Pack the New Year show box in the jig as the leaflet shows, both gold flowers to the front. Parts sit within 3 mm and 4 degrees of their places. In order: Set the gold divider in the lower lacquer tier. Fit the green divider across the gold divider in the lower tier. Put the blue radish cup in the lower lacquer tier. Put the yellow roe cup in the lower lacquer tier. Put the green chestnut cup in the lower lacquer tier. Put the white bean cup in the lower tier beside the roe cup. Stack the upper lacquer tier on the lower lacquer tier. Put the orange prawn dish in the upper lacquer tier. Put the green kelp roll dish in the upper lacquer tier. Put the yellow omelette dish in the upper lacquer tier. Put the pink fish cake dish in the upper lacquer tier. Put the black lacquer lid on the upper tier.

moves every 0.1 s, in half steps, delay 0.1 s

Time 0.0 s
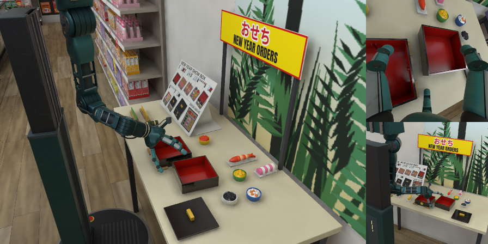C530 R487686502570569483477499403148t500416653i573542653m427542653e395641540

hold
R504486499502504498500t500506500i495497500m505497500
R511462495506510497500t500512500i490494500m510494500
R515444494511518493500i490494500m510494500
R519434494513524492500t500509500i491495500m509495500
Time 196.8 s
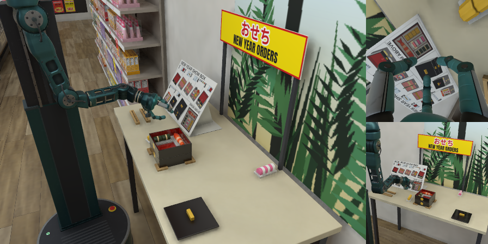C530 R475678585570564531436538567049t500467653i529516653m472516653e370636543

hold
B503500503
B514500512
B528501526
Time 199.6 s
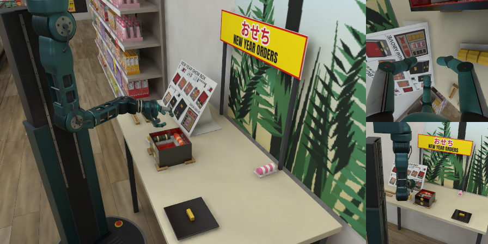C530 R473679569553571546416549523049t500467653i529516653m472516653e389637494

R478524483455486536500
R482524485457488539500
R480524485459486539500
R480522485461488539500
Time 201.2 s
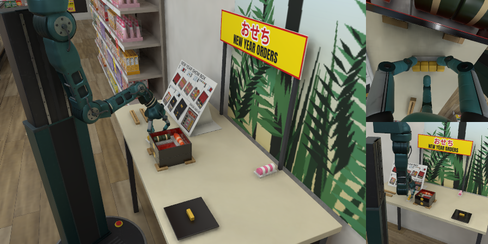C530 R463695561500600500400500490049t500467653i529516653m472516653e402637509

R500518500
hold
hold
hold
hold
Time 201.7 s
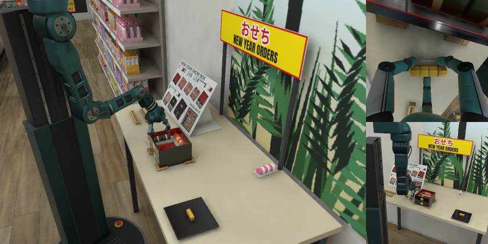C530 R463699561500600500400500490049t500467653i529516653m472516653e402637510

hold
R500500500
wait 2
Rt500506500i495497500m505497500
hold
Rt500506500i495497500
Rt500505500i495497500m505497500
Rt500503499i496498498m505497498
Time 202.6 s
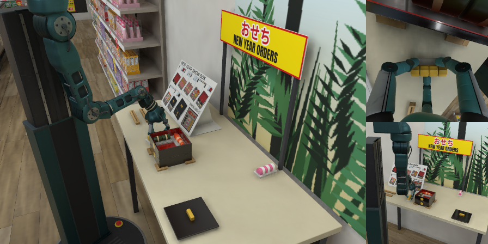C530 R463699561500600500400500490040t500472653i525514653m475514653e402637510

Rt500506497i492495496m509495496
Rt500508496i490494495m513493494
Rm512493495
R500488500t500507498i491495497m513493495
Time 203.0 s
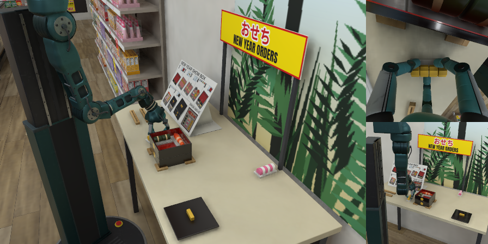C530 R463699561500600500400500490034t500476651i521512651m476514653e402637510

R500470500
R501452496500502500500
R503440490500504500500
R506428485500506500500
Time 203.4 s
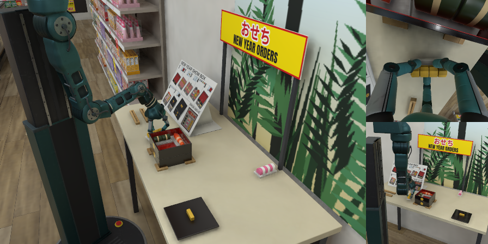C530 R463693561500600500400500491033t500477651i520511651m475514653e402637509

R509416479500506500500
R512412471500508500500
R515416460500512502500
R522436442498512502500
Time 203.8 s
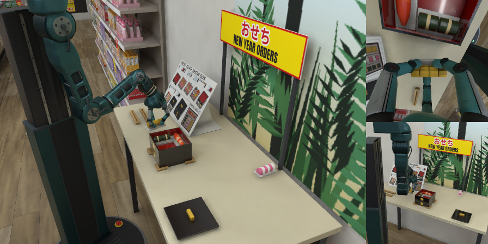C530 R465676556501600501400501496033t500477651i520511651m475514653e403636509

R528462425498512500500
R531486415500512500500
R534502410500512500500
R534514412498510500500
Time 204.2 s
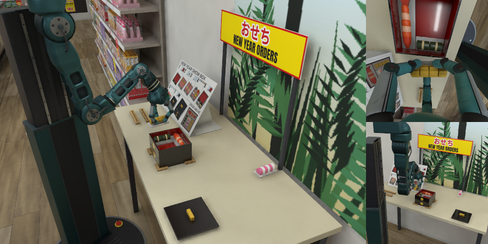C530 R471666541500600501400500505033t500477651i519511651m475514653e404637507

R532522413498508500500
R528524423500508500500
R525520435500506500500
R518514456
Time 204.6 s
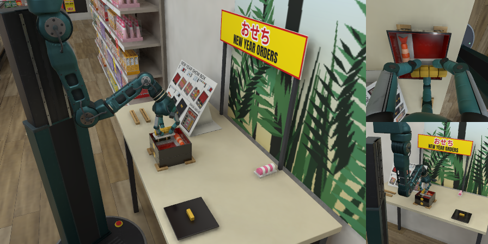C530 R478670523500600501401500512033t500477651i519511651m475514653e403637503

R509506481498502498500
hold
R498500500
hold
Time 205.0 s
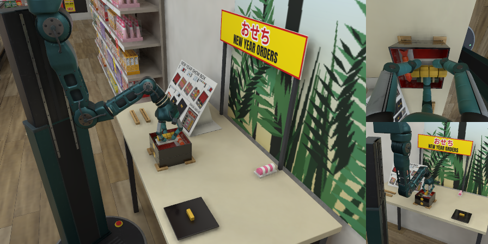C530 R480672517500600500401500514033t500477651i519511651m475514653e403637502

R500508500
R502522502
R502534502
R500538500
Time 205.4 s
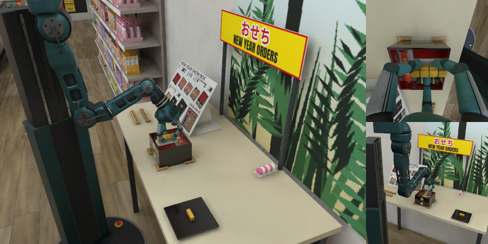C530 R480675517501600500401501514033t500477651i519511651m475514653e402637502

R500536500
R500534500
R500528500
R498520500
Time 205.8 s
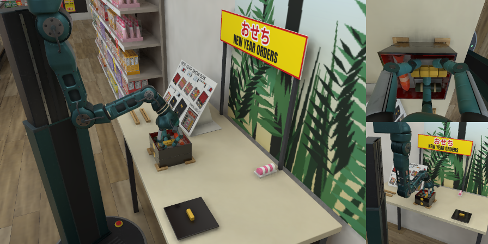C530 R480683517500600500401500514033t500477651i519511651m475514653e400637502

R500512500500500500500
hold
hold
hold
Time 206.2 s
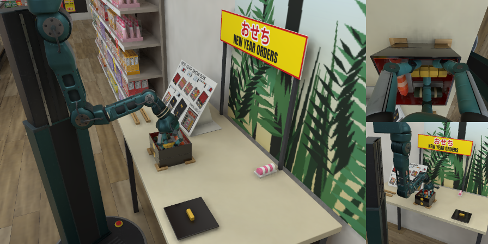C530 R480686517500600500401500514033t500477651i519511651m475514653e400637502

R500500500t500504498i494496497m512493495
Rt500500499i499499499m507496497
Rt500495501i504503501m501499499
Rt500493501i506504501m499501499
Rt500493501i507504501
Rt500495501i506503501
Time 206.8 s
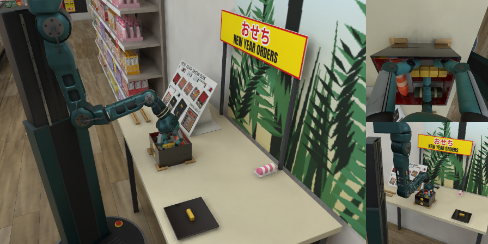C530 R480686517500600500401500514038t500473652i522513652m474515653e400637502

R500498502492500497500t500499500i503502501
R497496504479500493500
R495492505471500490500t500501500i499500500
R493492505467500488500
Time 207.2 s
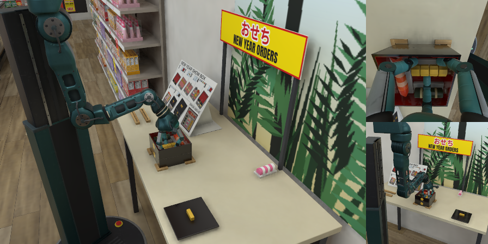C530 R480685517504599490401505513045t500469652i527516653m474515652e399637502

R494492503467500488500
R496492501467500488500
R498492498467500488500
R501494496467500488500
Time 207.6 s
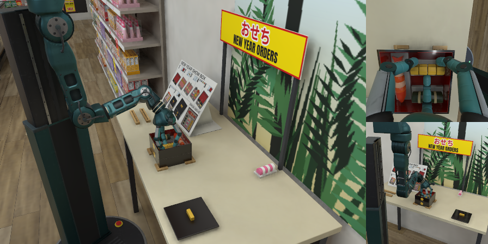C530 R479683517512594469402516511044t500470652i527515653m474515652e399637503

R503494494467500488500
R503494496467500488500
R503494496475500491500
R503498494487500494500
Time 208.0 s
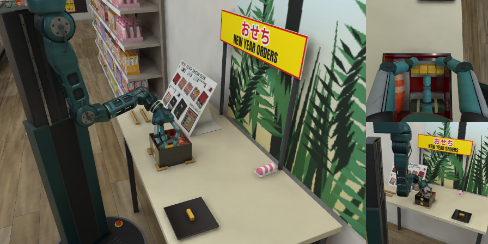C530 R480681516522581445404529505044t500470652i527515653m474515652e400637506

hold
hold
hold
R497492504t500496500i503502500m496502501
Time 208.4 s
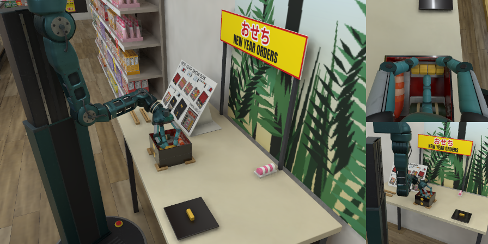C530 R480681515523578442405531504044t500470652i527515653m474515652e400637506

R497482508
R497468510
R497458510m499501500
R497454508
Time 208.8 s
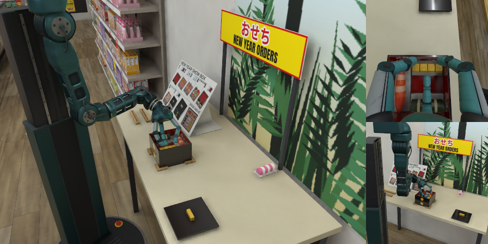C530 R480676516523579442405531504051t500466653i529517653m470517653e400637506

R497456504
R499472476
R502490440
R506500412
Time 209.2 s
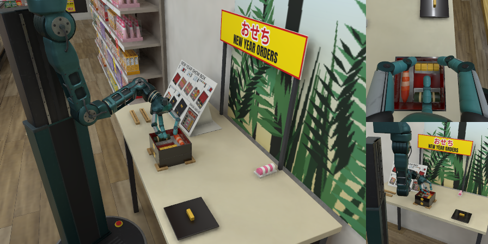C530 R479669515523579443405531504052t500466653i530517653m470517653e400637506

R505500398
R504500392506506489500
R504500392509512475500
R503500404515516462500
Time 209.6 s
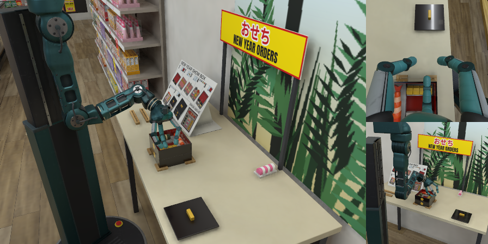C530 R481669491525579444407535508052t500466653i530517653m470517653e389637498

R503500418518520454500
R502502426522522453500
R501506430524522453500
R501508432524522453500
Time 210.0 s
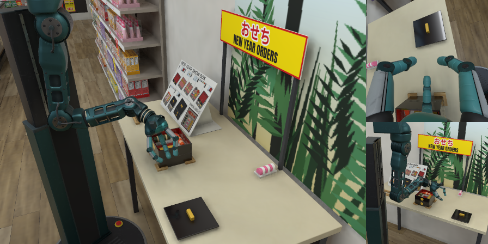C530 R482669475540577450422557526052t500466653i530517653m470517653e380637497

R503508432526522455500
R503508430528520457500
R503508430528518459500
R503508434525516467500
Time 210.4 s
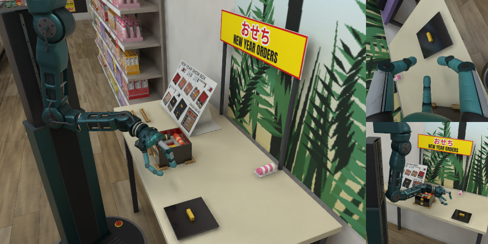C530 R483670460557570458450571550052t500466653i530517653m470517653e376636502

R504506442520512474500
R503502464510506485500
hold
hold
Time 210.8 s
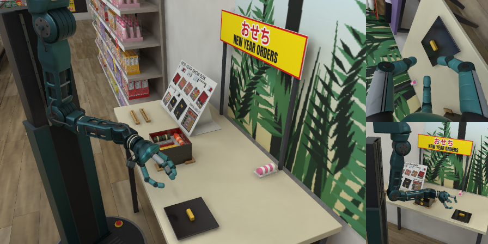C530 R484672449567564463468570563052t500466653i530517653m470517653e379636505

hold
hold
hold
B503500505
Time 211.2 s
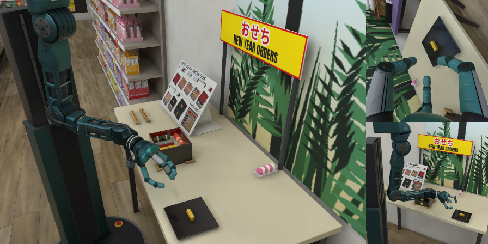C530 R484671449567564462468571563052t500466653i530517653m470517653e379636505

B507500515
B512500526
B517501536
R504502499 B522501545
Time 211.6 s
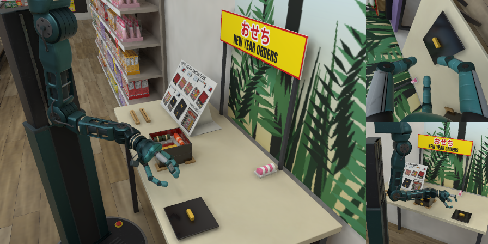C530 R488671451569564465466571562052t500466653i530517653m470517653e381636503

B527501553
B530502560
R502500500 B533502568
R502500502 B535502572
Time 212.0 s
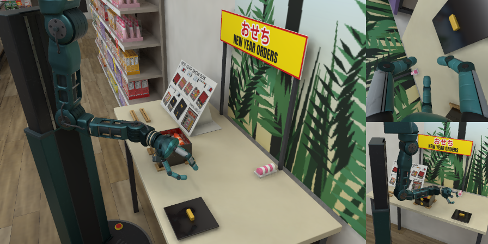C530 R505671462573564476456571556052t500466653i530517653m470517653e391636497

B537503576
B538503579
B539503579
B539503578
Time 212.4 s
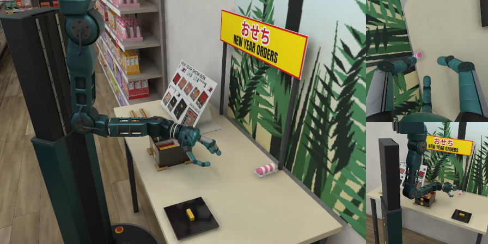C530 R526671483577564493445571544052t500466653i530517653m470517653e407636491

B538503577
R500500502 B537503574
B534502569
B531502563
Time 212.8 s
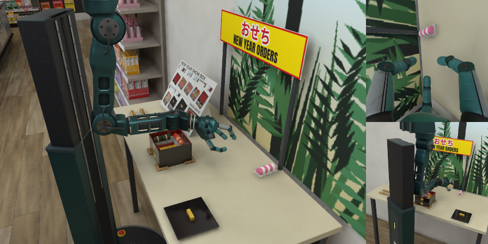C530 R545672512576564514435571528052t500466653i530517653m470517653e429636488

B528502557
B524502549
R498498498 B520501539
B515501529
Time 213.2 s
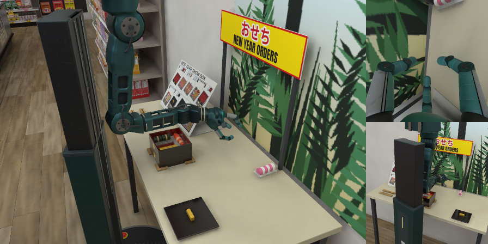C530 R551672531573564525432571518052t500466653i530517653m470517653e439636490

B510501520
B504501511
R498498498
hold
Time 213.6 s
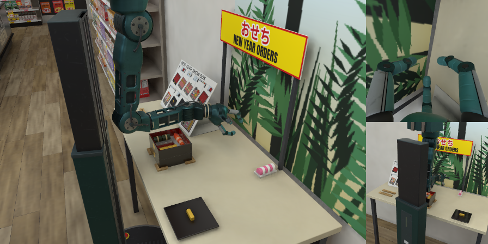C530 R554672538571564529430571514052t500466653i530517653m470517653e444636491

hold
hold
R502502500
hold
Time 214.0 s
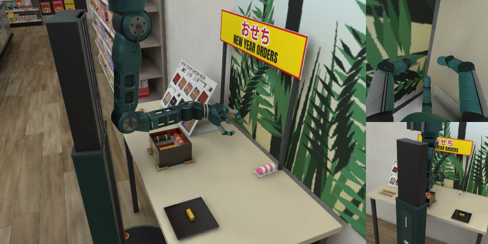C530 R553671538571564529431571514052t500466653i530517653m470517653e444636491

hold
hold
R513508480508506497500 B500500500
R528520459519516496500
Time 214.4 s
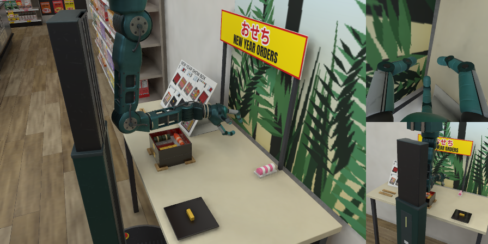C530 R553671538571564529431571514052t500466653i530517653m470517653e444636491

R542528443529526498500
R547530436534532501500
R547528436533538512500
R544524439527540524500
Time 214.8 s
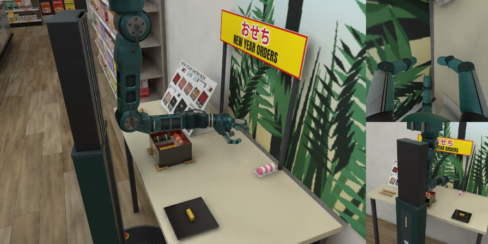C530 R561677527577558529436566539052t500466653i530517653m470517653e446637494

R539520449520536533500
R532518458511532538500
R529516464508530543500
R531516466506528549500
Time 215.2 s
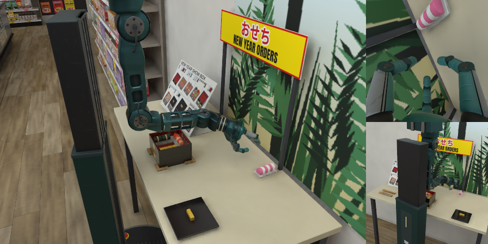C530 R570681515569570518438544565052t500466653i530517653m470517653e456638498

R531516466503528553500
R531516466501528555500
R531516466499528556500
R531514466495526554500
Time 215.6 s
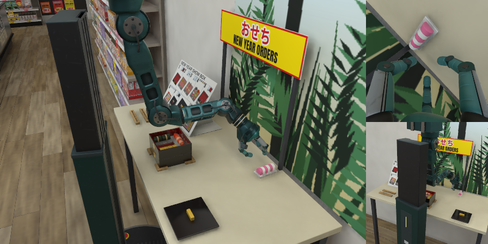C530 R576686507542591509442519579052t500466653i530517653m470517653e477635502

R531514466493524550500
R529514465494520542500
R520510472496514530500
R508504485498508516500
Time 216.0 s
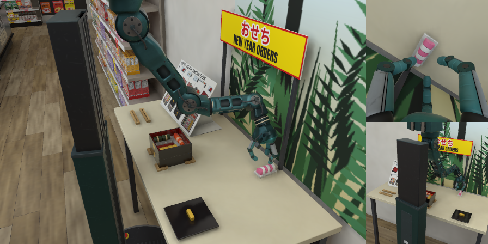C530 R582690499504600501454501589052t500466653i530517653m470517653e508620505

hold
hold
hold
hold
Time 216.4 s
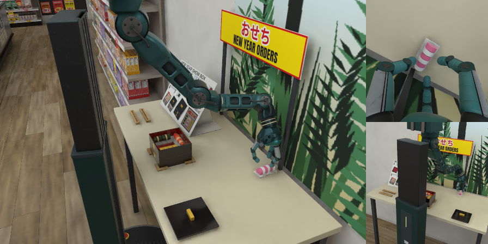C530 R582690498500600500456500590052t500466653i530517653m470517653e510618505

hold
R502502500
hold
hold
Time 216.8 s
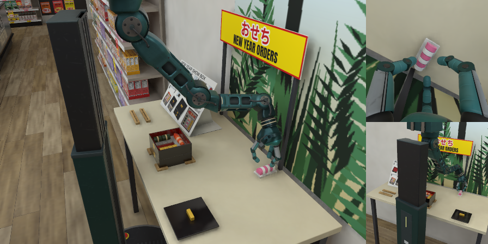C530 R582690498500600500456500590052t500466653i530517653m470517653e510618505

R500518500
R498536500
R498540498
R500532498
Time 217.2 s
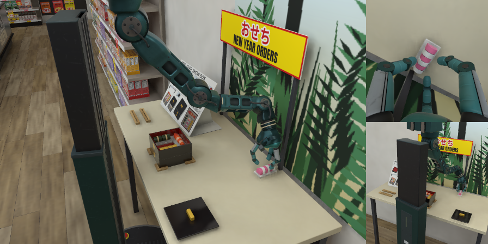C530 R582694498500600500455500590052t500466653i530517653m470517653e512617505

R500518500
hold
hold
R500498500500498500500
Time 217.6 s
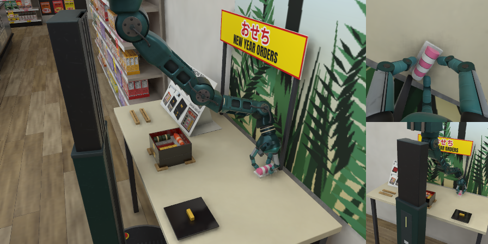C530 R582698498500600500456500590052t500466653i530517653m470517653e514616506

R500500500
hold
Rt500503500i497498500m503498500
Rt500505500i495497500m505497500
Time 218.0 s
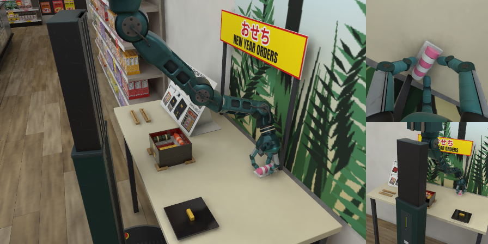C530 R582698498500600500455500589052t500466653i530517653m470517653e513616506

Rt500505500
Rt500505500i495497500m505497500
Rt500501499i498499499m502499499
Rt500505499i494497498m506497498
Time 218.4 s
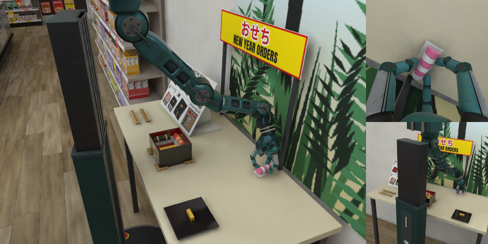C530 R582698498500600500455500589041t500471653i525514653m475514653e513616506

Rt500508497i491495496m509495496
Rt500509497i489494496m511494496
R500496500
R500480500t500509497
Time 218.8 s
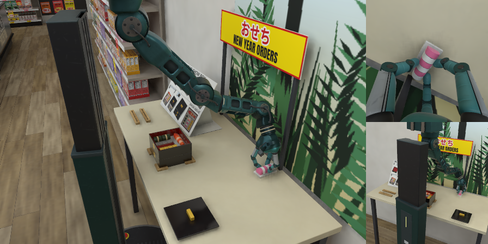C530 R582698498500600500455500589032t500472652i520511651m480511651e513616506

R499464496500502500500
R487456474500512500500
R475456448500524500500
R467452427500540500500
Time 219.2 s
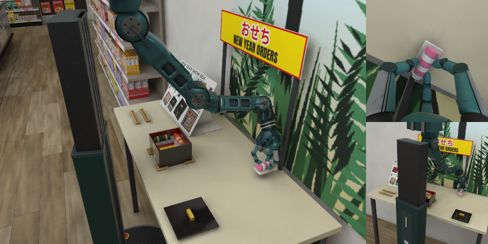C530 R581691494500600500460500592030t500472652i518511650m482511651e510619504

R463448416500552500500
R461446414500558500500
R461448416500560502500
R461448416500558502500
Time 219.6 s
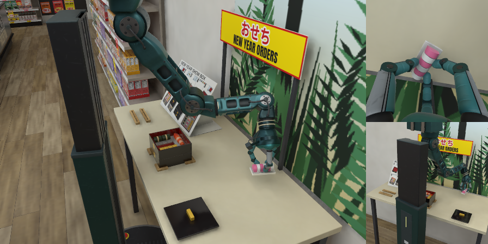C530 R573679476501600500498500600030t500472652i518510650m482511650e506622497

R461448416500554502500
R467454427500542502500
R473462442498528500500
R486478468498514500500
